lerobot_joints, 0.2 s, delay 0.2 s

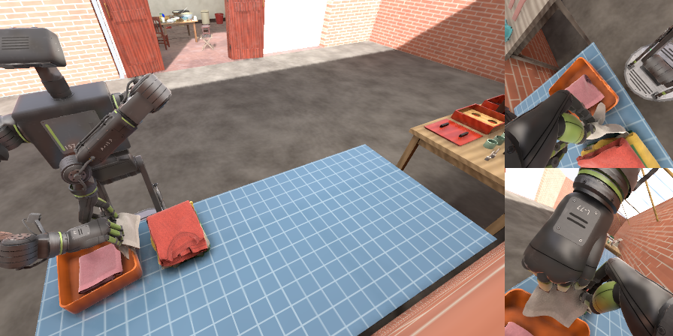R joints 75 29 -80 80 129 -57 -60, 473 23 955, -14 36 -92, -7 92 37, 1, tips 18 35 124, 23 52 126, 4 50 126, -12 47 121, -28 49 109. L joints 119 11 -121 105 110 -54 -7, 394 19 956, 6 51 -86, -8 86 50, 0, tips 12 -39 124, 18 -53 125, 5 -53 127, -12 -47 122, -27 -50 109. Torso joints 407. Base. Camera 1026 204 1607, -64 36 -68, 49 87 0
{"right_j1.pos": 75.3, "right_j2.pos": 28.8, "right_j3.pos": -80.0, "right_j4.pos": 80.2, "right_j5.pos": 128.8, "right_j6.pos": -56.9, "right_j7.pos": -59.6, "right_grip.pos": 1, "right_thumb_x.pos": 17.6, "right_thumb_y.pos": 35.3, "right_thumb_z.pos": 124.4, "right_index_x.pos": 22.7, "right_index_y.pos": 51.7, "right_index_z.pos": 126.1, "right_middle_x.pos": 4.0, "right_middle_y.pos": 50.2, "right_middle_z.pos": 125.6, "right_ring_x.pos": -12.4, "right_ring_y.pos": 47.2, "right_ring_z.pos": 121.2, "right_little_x.pos": -28.0, "right_little_y.pos": 48.6, "right_little_z.pos": 109.4, "left_j1.pos": 119.4, "left_j2.pos": 11.1, "left_j3.pos": -121.2, "left_j4.pos": 104.6, "left_j5.pos": 109.9, "left_j6.pos": -54.1, "left_j7.pos": -6.6, "left_grip.pos": 0, "left_thumb_x.pos": 11.8, "left_thumb_y.pos": -39.1, "left_thumb_z.pos": 123.8, "left_index_x.pos": 17.9, "left_index_y.pos": -52.9, "left_index_z.pos": 125.2, "left_middle_x.pos": 5.1, "left_middle_y.pos": -52.8, "left_middle_z.pos": 126.7, "left_ring_x.pos": -12.3, "left_ring_y.pos": -47.4, "left_ring_z.pos": 122.0, "left_little_x.pos": -27.3, "left_little_y.pos": -49.5, "left_little_z.pos": 108.8, "t1.pos": 406.8, "forward.pos": 0.0, "left.pos": 0.0, "turn_left.pos": 0.0}

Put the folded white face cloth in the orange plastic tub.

{"right_j1.pos": 74.5, "right_j2.pos": 29.4, "right_j3.pos": -80.5, "right_j4.pos": 80.1, "right_j5.pos": 129.0, "right_j6.pos": -56.4, "right_j7.pos": -61.6, "right_grip.pos": 0, "right_thumb_x.pos": 18.7, "right_thumb_y.pos": 67.2, "right_thumb_z.pos": 109.7, "right_index_x.pos": 18.3, "right_index_y.pos": 30.2, "right_index_z.pos": 116.5, "right_middle_x.pos": 4.9, "right_middle_y.pos": 41.1, "right_middle_z.pos": 120.6, "right_ring_x.pos": -12.3, "right_ring_y.pos": 47.5, "right_ring_z.pos": 121.6, "right_little_x.pos": -27.6, "right_little_y.pos": 49.1, "right_little_z.pos": 109.4, "left_j1.pos": 117.2, "left_j2.pos": 10.6, "left_j3.pos": -120.4, "left_j4.pos": 104.0, "left_j5.pos": 107.6, "left_j6.pos": -54.5, "left_j7.pos": -5.2, "left_grip.pos": 0, "left_thumb_x.pos": 18.8, "left_thumb_y.pos": -68.6, "left_thumb_z.pos": 108.8, "left_index_x.pos": 19.2, "left_index_y.pos": -37.6, "left_index_z.pos": 118.1, "left_middle_x.pos": 5.2, "left_middle_y.pos": -41.8, "left_middle_z.pos": 120.4, "left_ring_x.pos": -12.5, "left_ring_y.pos": -47.4, "left_ring_z.pos": 121.9, "left_little_x.pos": -27.3, "left_little_y.pos": -49.9, "left_little_z.pos": 108.8, "t1.pos": 407.4, "forward.pos": 0.0, "left.pos": 0.1, "turn_left.pos": 0.0}
